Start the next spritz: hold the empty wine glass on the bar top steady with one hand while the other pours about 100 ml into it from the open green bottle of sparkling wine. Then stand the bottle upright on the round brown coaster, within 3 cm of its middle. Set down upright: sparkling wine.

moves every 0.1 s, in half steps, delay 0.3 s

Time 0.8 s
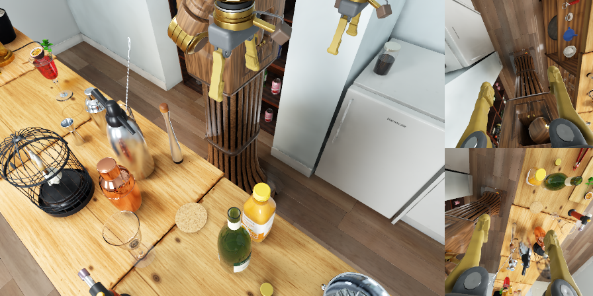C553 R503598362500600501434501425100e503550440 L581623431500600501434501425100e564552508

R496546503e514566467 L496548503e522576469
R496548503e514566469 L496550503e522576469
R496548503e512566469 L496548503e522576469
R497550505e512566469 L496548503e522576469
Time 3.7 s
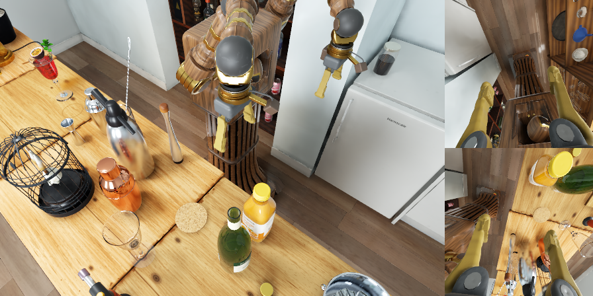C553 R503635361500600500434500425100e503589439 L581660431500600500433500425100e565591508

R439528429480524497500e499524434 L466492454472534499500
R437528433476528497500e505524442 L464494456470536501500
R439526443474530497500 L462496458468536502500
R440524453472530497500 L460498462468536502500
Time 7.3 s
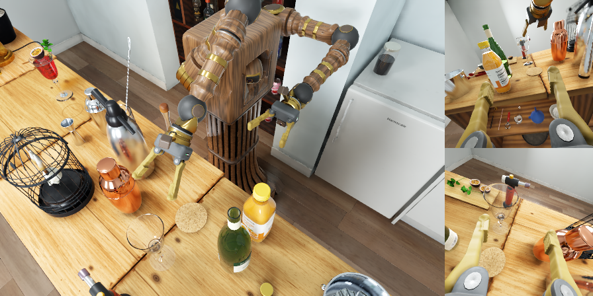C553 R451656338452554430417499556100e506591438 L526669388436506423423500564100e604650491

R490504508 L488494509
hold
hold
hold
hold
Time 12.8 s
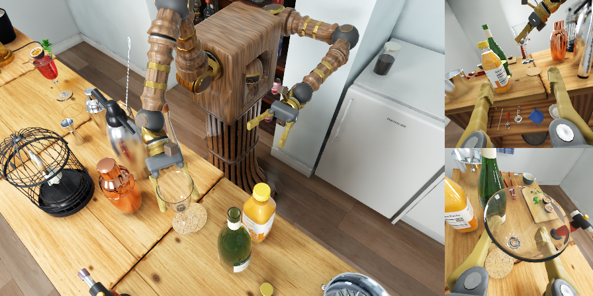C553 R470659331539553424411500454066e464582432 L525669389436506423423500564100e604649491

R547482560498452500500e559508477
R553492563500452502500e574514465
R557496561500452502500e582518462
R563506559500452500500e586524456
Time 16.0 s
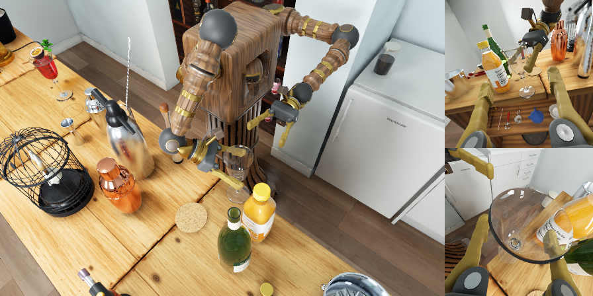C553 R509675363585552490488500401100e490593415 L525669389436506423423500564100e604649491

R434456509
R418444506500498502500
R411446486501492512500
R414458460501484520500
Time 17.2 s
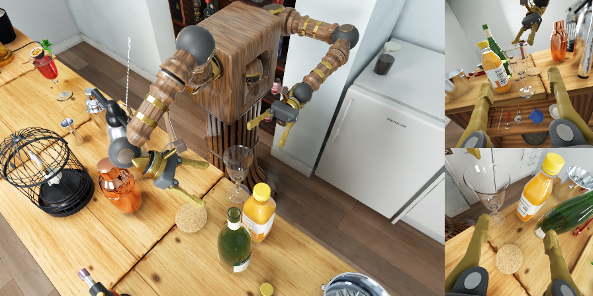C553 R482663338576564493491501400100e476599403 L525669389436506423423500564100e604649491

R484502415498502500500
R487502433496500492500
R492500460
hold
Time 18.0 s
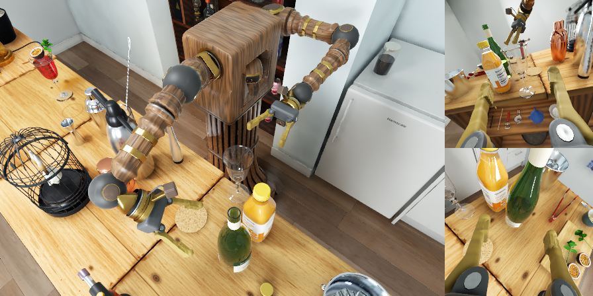C553 R478663314573567489485500401100e467613390 L525669389436506423423500564100e604649491

R514514501 L479494489498500502500
R532530500 L463496472496500502500
R552548494 L448498453496500504500
R560556493 L441500443
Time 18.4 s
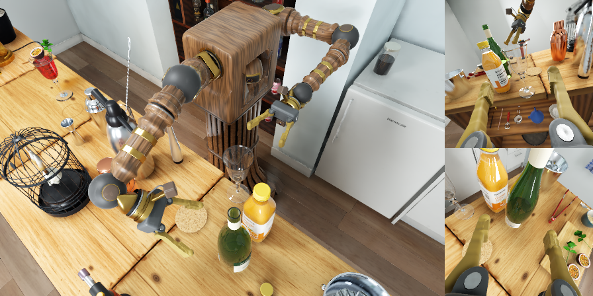C553 R479664314574566488484500401100e468613390 L525668388436506423423500564100e603649490

R564558495 L441496443
R560556495500502502500 L442496447
R554552495 L446496453
R550546496 L452496458498498500500
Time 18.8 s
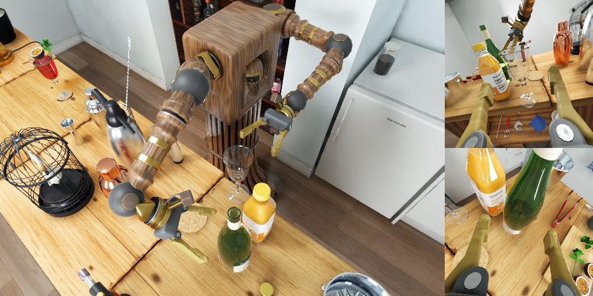C553 R489673312574566488485500401100e474616388 L517669378436503423423500564100e595655482

R544540498500500500500 L456496464
R538534498 L459496470
R530528499 L467494478
R522522499500500500460 L475496485500500500464
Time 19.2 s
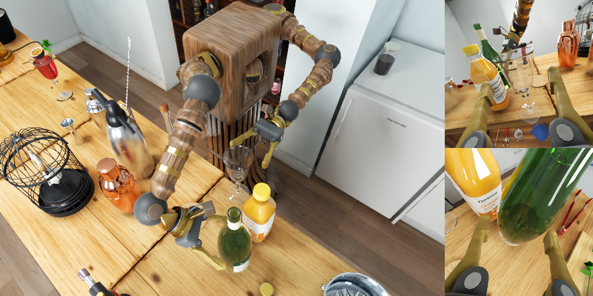C553 R498681311573567488484500401100e480619387 L510670369436503423423500564100e585661475

R512512501 L484494495
R504504502 L488494501
L492492508
hold
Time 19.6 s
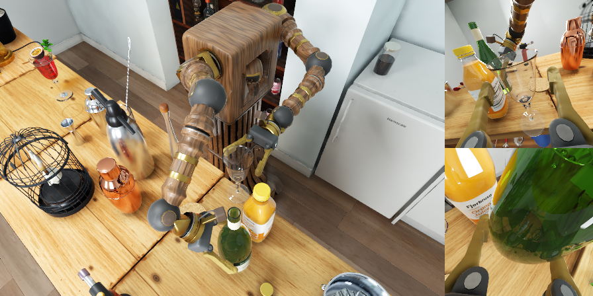C553 R503686310574567488484500401092e482622386 L506670364436503423423500564085e579665472

hold
hold
hold
hold
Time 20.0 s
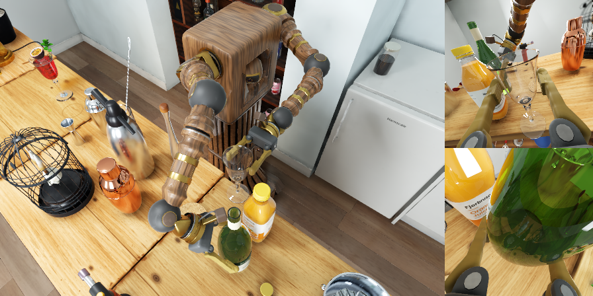C553 R503686310574567488484500401090e482622386 L506670364436503423423500564066e578666472

hold
hold
L496492508
hold
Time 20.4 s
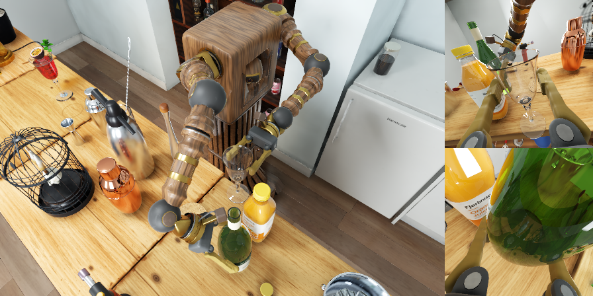C553 R503686310574567488484500401090e482622386 L506670364436503423423500564066e578666472

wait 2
R498484506
R492466508498498502500
R477452513488498507500
R463448516475496511500e507472518
R455454518465496514500
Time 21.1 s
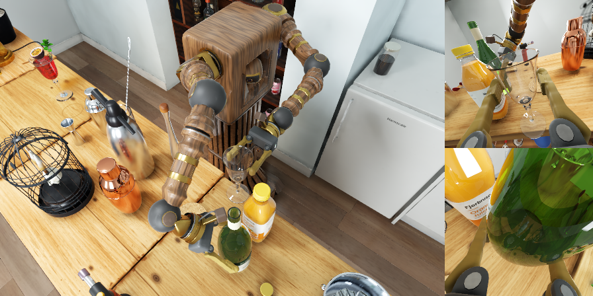C553 R503685310573567488484500401090e482621386 L506670363436503423423499564066e578666472

R455464516461496516500
R459472514461496518500
R463480514461496520500
R467482512459498520500
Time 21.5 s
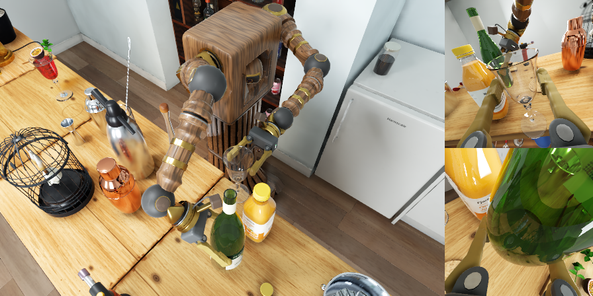C553 R497678312568569477487481403090e483612392 L506670363436503423423500564065e578666472

R469484513459498520500
R473484513459498518500
R475484513459496518500
R477484511459496518500
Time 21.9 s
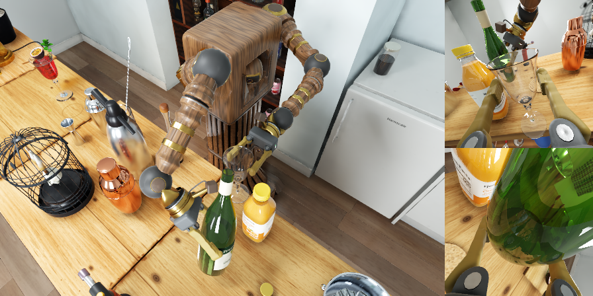C553 R491676313561569461492457410090e486606398 L506670363436503423423500564065e578666472

R481484511459498520500
R485486511461498518500
R491486512461498518500 L493492512
R495484512459498518500
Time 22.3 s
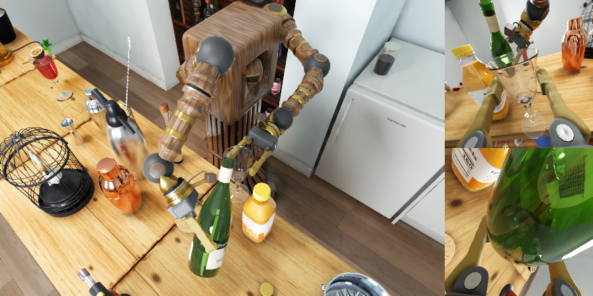C553 R488675314554563445499435424090e488602403 L506670363436503423423500564065e578666472

R500482510459498518500
R500474506459498518500
R500466500461500518500
R496458494465500516500
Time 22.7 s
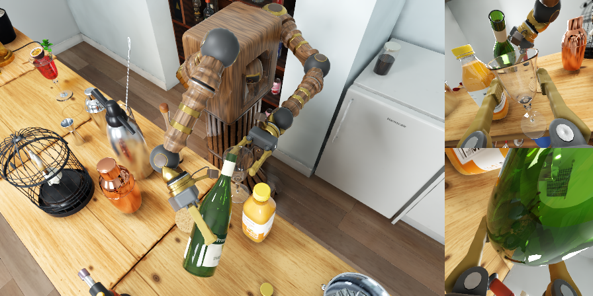C553 R487673315549554431507419442090e492600407 L506670363436503423423500564065e578666472

R494454492469500513500
R492456494475500511500
R492462498480500507500
R494474502488500505500
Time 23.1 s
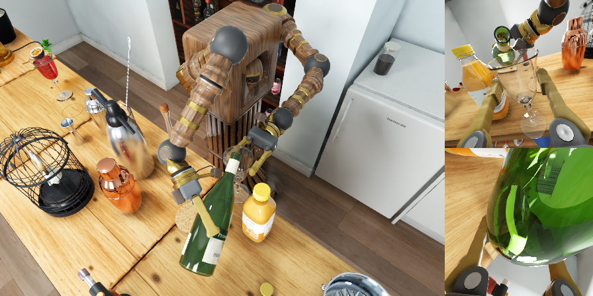C553 R488669314544543422515410459090e496600409 L506670363436503423423500564065e578666472

hold
R498490504
R498492504498500500500
R498492504496500500500
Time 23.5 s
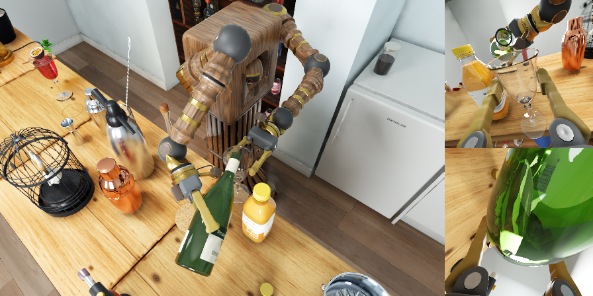C553 R487664313543537417519407468090e498600410 L506670363436503423423500564065e578666472

hold
hold
R496494506
R496488504496500502500
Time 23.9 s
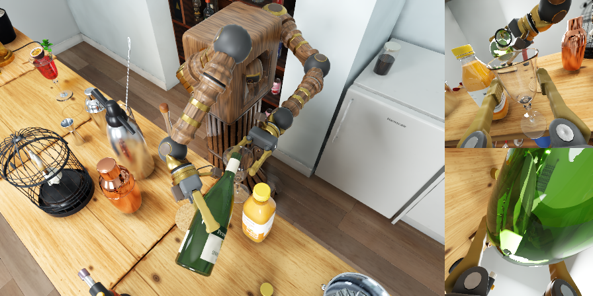C553 R487663312543536417519407470090e499601410 L506670363436503423423500564065e578666472

R494478504490500504500
R494468502484500507500
R492462502482500507500
R494462502482500507500
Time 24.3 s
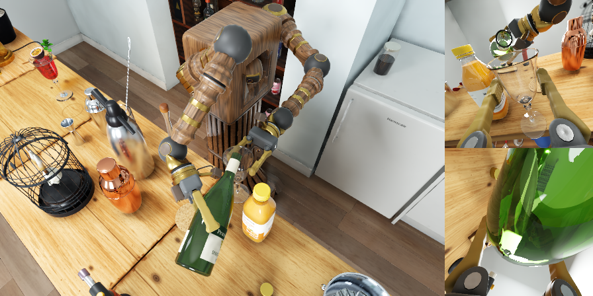C553 R487663312542534416520406471090e499601411 L506670363436503423423500564065e578666472

R494464504484500507500
R496468504486500507500
R496474506488500505500
R496480504
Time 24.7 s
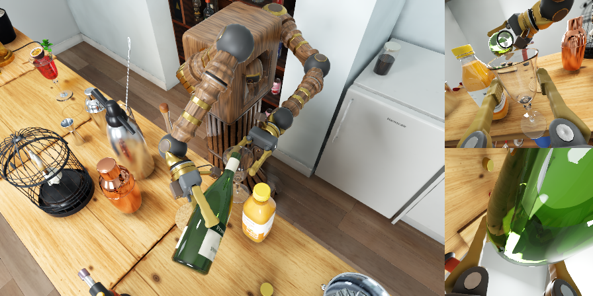C553 R486657312541527413524405481090e501601412 L506670363436503423423500564065e578666472

R496488504494500502500
hold
hold
R498494506
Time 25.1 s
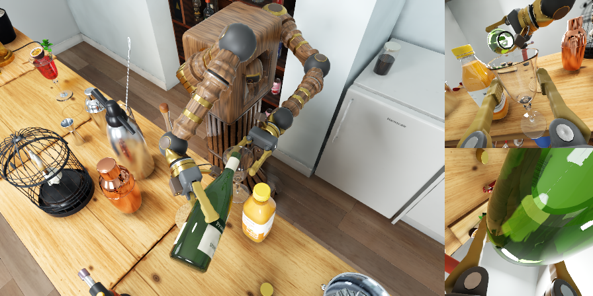C553 R486655312540524412526404486090e502601412 L506670363436503423423500564065e578666472

hold
hold
hold
R498492506
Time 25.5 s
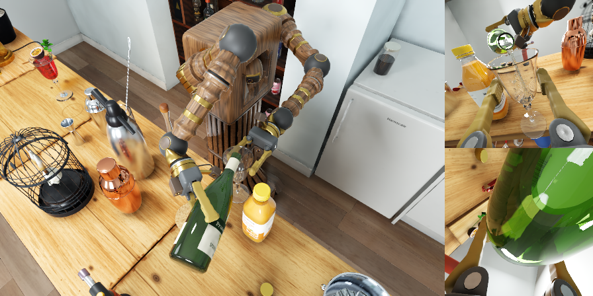C553 R486655312540523411526404487090e502601412 L506670363436503423423500564065e578666472

L493490514
hold
R498492506
L491490512
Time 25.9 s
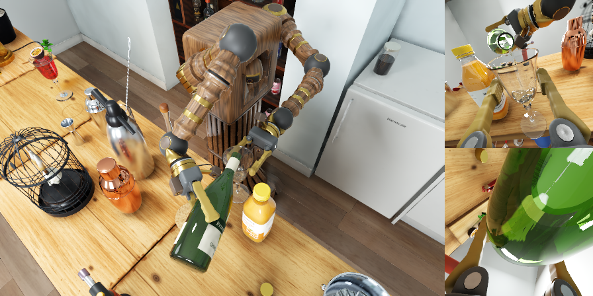C553 R487655312540523411526404487090e502601412 L506670363436503423423500564065e578666472

hold
hold
hold
hold
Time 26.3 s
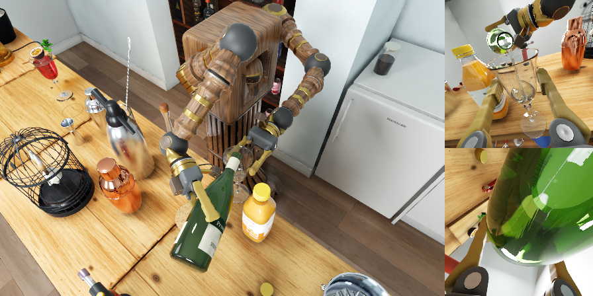C553 R487655312540523411526404487090e502601413 L506670364436503423423500564065e578665472

hold
hold
hold
hold
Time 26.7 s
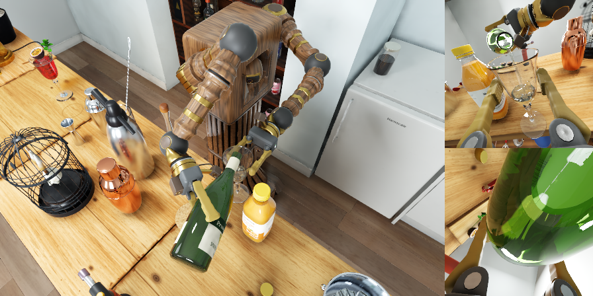C553 R487655312540523411526404487090e502601413 L506670363436503423423500564065e578665472

hold
hold
R496490506
R496488506498500500500
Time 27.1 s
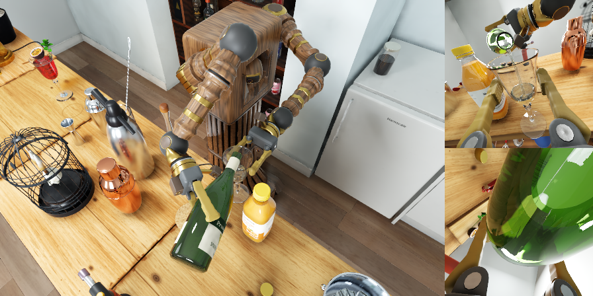C553 R487655312540523411526404487090e502601413 L506670363436503423423500564065e578665472

hold
hold
hold
hold
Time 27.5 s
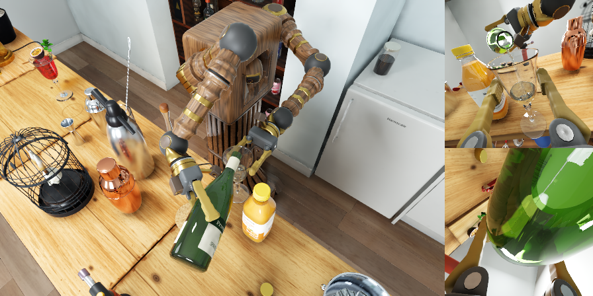C553 R487654312540523411526404487090e502601413 L506670364436503423423500564065e578665472

hold
hold
hold
hold
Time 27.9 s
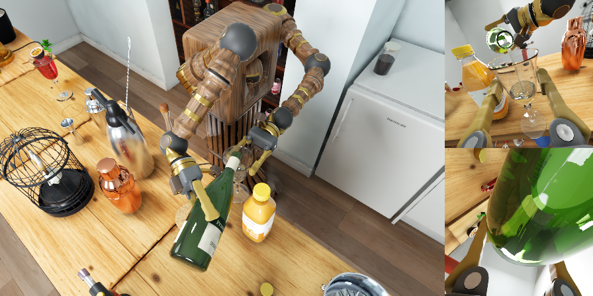C553 R487654312540523411526404488090e502601413 L506670363436503423423500564065e578665472

hold
hold
hold
R498490506498500502500
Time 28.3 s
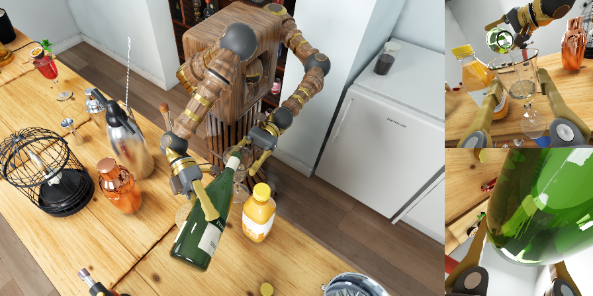C553 R487654312540523411526404488090e502601413 L506670364436503423423500564065e578665472

R498488506496500502500
hold
hold
hold
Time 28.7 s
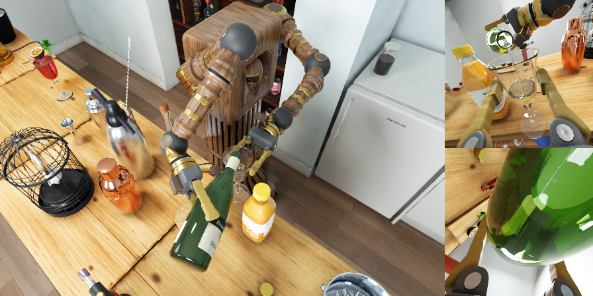C553 R487654312540522411527404488090e502601413 L506670363436503423423500564065e578665472

hold
hold
hold
hold
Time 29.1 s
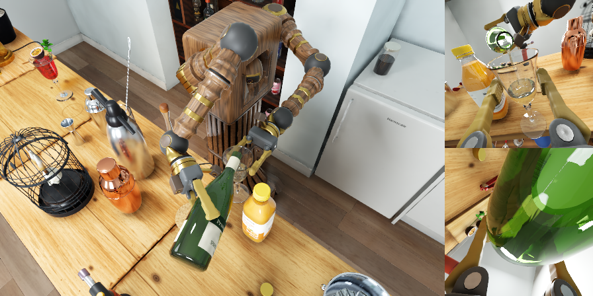C553 R487653312540522411527404489090e502601413 L506670364436503423423500564065e578665472

hold
hold
hold
hold
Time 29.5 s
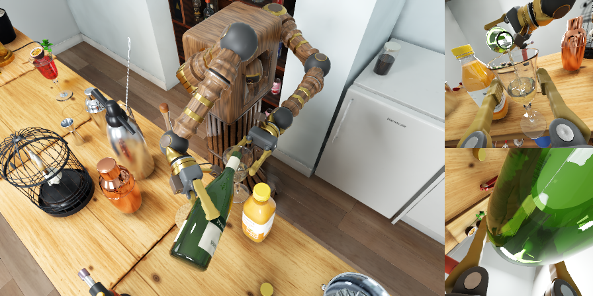C553 R487653312540522411527404489090e502601413 L506670364436503423423500564065e578665472

hold
hold
hold
hold
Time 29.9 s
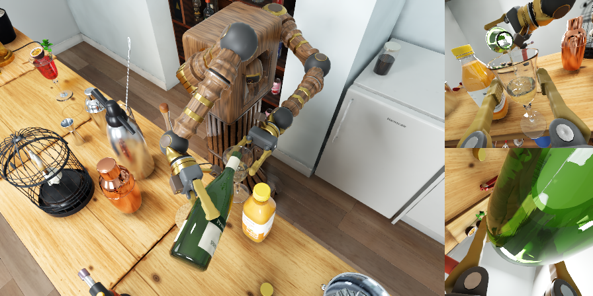C553 R487653312540522411527404489090e502601413 L506670364436503423423500564065e578665472

hold
hold
hold
hold
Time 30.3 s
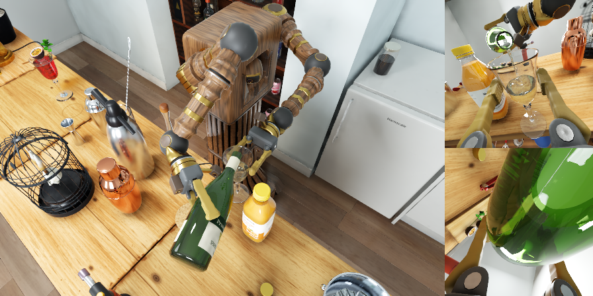C553 R487653312540522411527404489090e502601413 L506670364436503423423500564065e578665472

hold
hold
R496496506
R496512506510500494500
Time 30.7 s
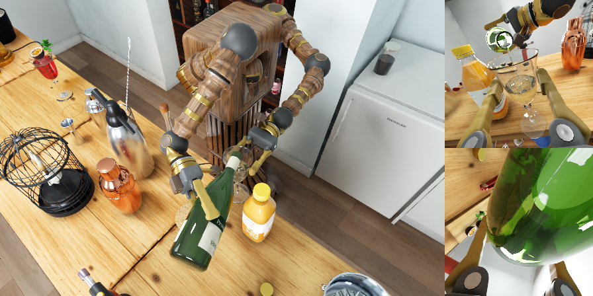C553 R487653312540522411527404489090e502601413 L506670364436503423423500564065e578665472

R496534506523500489500
R498552508535500486500
R499560512539498484500
R501560518541500482500
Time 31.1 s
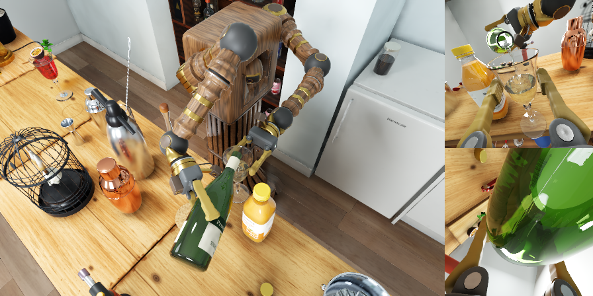C553 R487656312541526412524404483090e501600412 L506670364436503423423500564065e578665472

R503558522543500482500
R499546520543500482500
R491530516541498484500
R485514515541496484500
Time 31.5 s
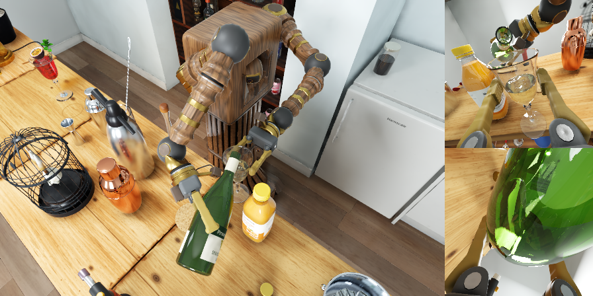C553 R487668314545543421514410459090e496600410 L506670364436503423423500564065e578665472

R479504519541494484500
R477498525541494484500
R475496531541492484500
R476494537541492484500
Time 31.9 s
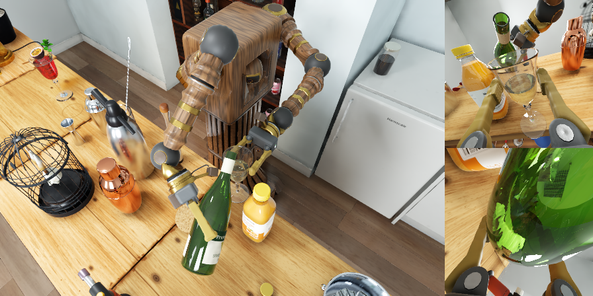C553 R486673316551557436507423437090e488599407 L506670364436503423423500564065e578665472

R474494543541492484500
R474492545541492486500
R474492547541492486500
R476492547539490488500
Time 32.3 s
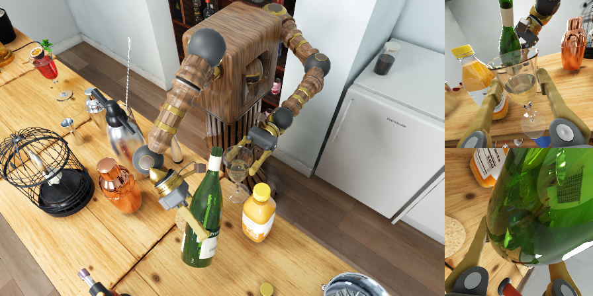C553 R482673321560566455504442419090e481599404 L506670364436503423423500564065e578665472

R478492547537490490500
R478494545533492490500
R478496543530492491500
R480496541530492491500
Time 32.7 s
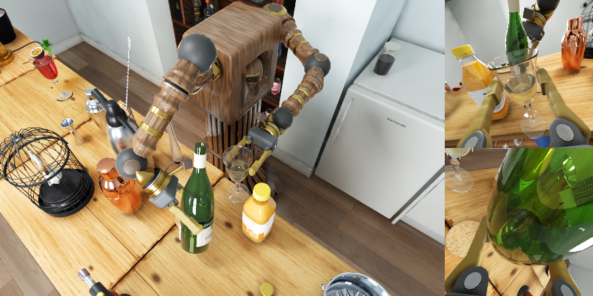C553 R479673329567570476505463407090e476601401 L506670364436503423423500564065e578665472

R480498539528492493500
R482500535526492493500
R482504533524492493500
R485508529524494495500
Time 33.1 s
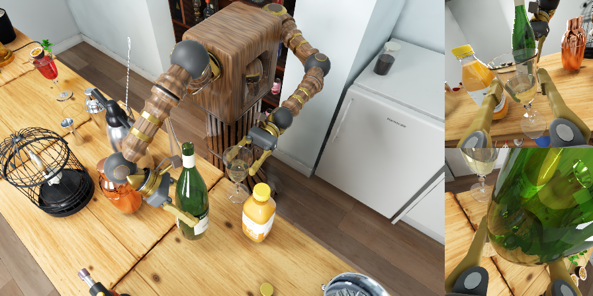C553 R475674335571570493508482402090e472603398 L506670364436503423423500564065e578665472

R487512525520494495500
R489522518514494497500
R491530514
R494532508
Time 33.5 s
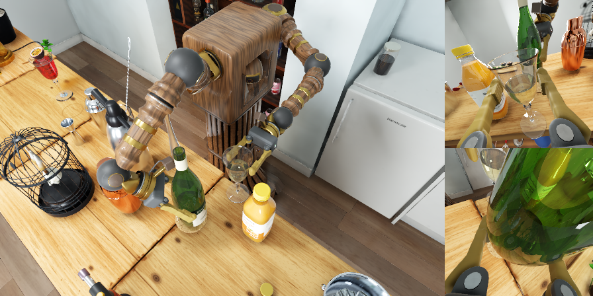C553 R473676339574567506512496401090e469607395 L506670364436503423423500564065e578665472

R496528506
R498522504
R498516504
R496508504
